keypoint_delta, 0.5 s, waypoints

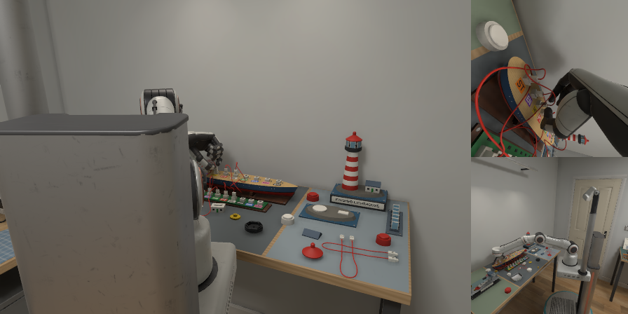R -85 444 1331, 66 69 -30, 45 -5 89, 6, tips 25 47 155, 25 87 157, 9 61 106, -14 57 94, -31 56 84. Base. Camera 534, -1 29 96, 100 2 0

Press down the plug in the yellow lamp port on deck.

R500499499502500506497501495t500507500i501491500m500501500r500500500l500500500 B500500500
